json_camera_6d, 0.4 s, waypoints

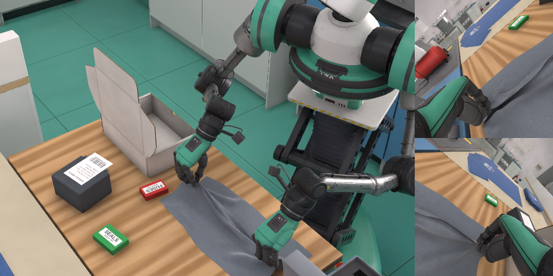R -39 120 1558, 1 78 63, -81 38 -45, 0, tips 14 35 123, 21 47 124, 4 46 125, -12 47 122, -28 49 109. L 141 286 1390, -1 77 63, 81 -37 46, 0, tips 16 -33 123, 21 -44 123, 5 -43 123, -13 -47 122, -28 -49 110. Base. Camera 1144, 0 -77 -63
{"right": {"position": [-0.039, 0.120, 1.558], "rotation": [0.591, 0.504, -0.630, -0.806, 0.379, -0.454], "gripper": 0.000, "thumb": [0.014, 0.035, 0.123], "index": [0.021, 0.047, 0.124], "middle": [0.004, 0.046, 0.125], "ring": [-0.012, 0.047, 0.122], "little": [-0.028, 0.049, 0.109]}, "left": {"position": [0.141, 0.286, 1.390], "rotation": [-0.586, -0.517, 0.624, 0.810, -0.368, 0.456], "gripper": 0.000, "thumb": [0.016, -0.033, 0.123], "index": [0.021, -0.044, 0.123], "middle": [0.005, -0.043, 0.123], "ring": [-0.013, -0.047, 0.122], "little": [-0.028, -0.049, 0.110]}, "base": [0.000, 0.000, 0.000]}

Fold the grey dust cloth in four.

{"right": {"position": [-0.040, 0.121, 1.558], "rotation": [0.591, 0.504, -0.629, -0.806, 0.379, -0.454], "gripper": 0.000, "thumb": [0.018, 0.060, 0.113], "index": [0.019, 0.032, 0.118], "middle": [0.005, 0.039, 0.121], "ring": [-0.013, 0.047, 0.122], "little": [-0.028, 0.050, 0.109]}, "left": {"position": [0.139, 0.277, 1.367], "rotation": [-0.586, -0.518, 0.624, 0.811, -0.369, 0.454], "gripper": 0.000, "thumb": [0.018, -0.056, 0.113], "index": [0.019, -0.032, 0.118], "middle": [0.005, -0.039, 0.121], "ring": [-0.013, -0.047, 0.122], "little": [-0.028, -0.049, 0.110]}, "base": [0.000, 0.000, 0.000]}
